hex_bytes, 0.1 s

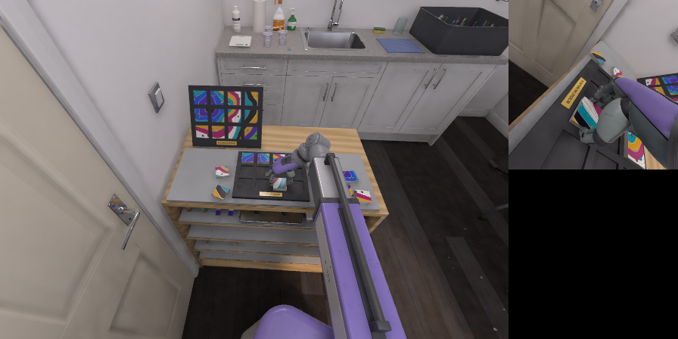R 104 708 536, 0 100 0, -100 0 6, 50, tips 15 14 122, 23 79 123, 6 79 123, -8 29 64, -17 31 57. Base. Camera 751, 0 76 65, 100 0 0

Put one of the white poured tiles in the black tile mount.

8027FF80F8008008009F1800800800800800800800800800800800800800800800800800800
